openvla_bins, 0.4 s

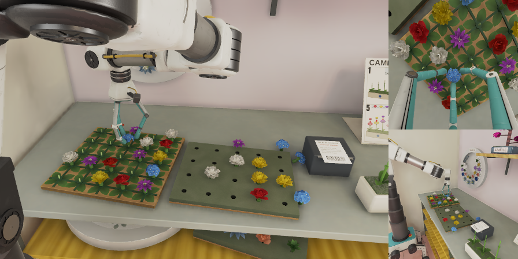R -219 24 1015, -1 86 52, -98 9 -17, 38, tips 0 -26 199, 23 12 199, -22 12 199. Base. Camera 604, 1 -86 -52

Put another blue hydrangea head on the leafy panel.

128 130 130 128 128 128 53 128 128 128 129 128 128 127 128 129 128 128 128
